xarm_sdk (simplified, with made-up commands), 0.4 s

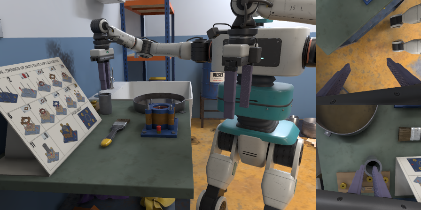R 340 -565 122, -1 1 -100, 94 35 0, 23. L 442 65 144, 0 0 -100, -100 1 0, 106. Base. Camera 1064 267 331, -77 -58 -27, -59 80 -2
right.set_servo_cartesian([339.6, -564.5, 121.7, -180.0, -0.8, 110.3])
right.set_gripper_position(153)
left.set_servo_cartesian([442.4, 65.5, 143.8, -180.0, -0.1, -90.3])
left.set_gripper_position(703)
base.move(0.0, 0.0, 0.0)

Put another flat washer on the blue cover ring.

right.set_servo_cartesian([370.0, -657.4, 111.6, -179.9, -0.1, 110.2])
left.set_servo_cartesian([442.5, 65.5, 143.7, -180.0, -0.1, -90.3])
base.move(-0.1, 0.0, 0.0)
